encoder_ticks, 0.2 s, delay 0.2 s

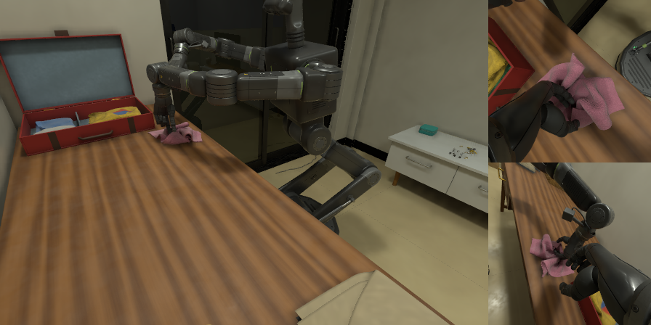R joints 108 68 -82 110 111 -63 -19, 477 -222 172, 5 9 -100, 50 86 10, 36, tips 15 21 124, 21 73 125, 4 72 125, -12 73 122, -27 75 109. L joints 100 -6 -89 53 90 -88 -23, 541 -62 46, -8 56 -83, -11 82 56, 34, tips 15 -22 125, 23 -71 125, 6 -71 125, -10 -40 66, -22 -39 60. Torso joints 172. Base. Camera 577 960 471, -27 -82 -51, -95 31 0
3278,2825,1118,3303,3312,1334,1837,36,15,21,124,21,73,125,4,72,125,-12,73,122,-27,75,109,3188,1979,1041,2654,3072,1042,1788,34,15,-22,125,23,-71,125,6,-71,125,-10,-40,66,-22,-39,60,172,0,0,2048

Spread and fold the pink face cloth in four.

3278,2826,1118,3302,3312,1334,1837,37,15,21,124,21,73,125,4,72,125,-13,73,122,-28,75,110,3183,1980,1039,2656,3068,1046,1788,34,15,-23,125,24,-72,125,6,-72,126,-10,-40,66,-22,-39,59,172,0,0,2048
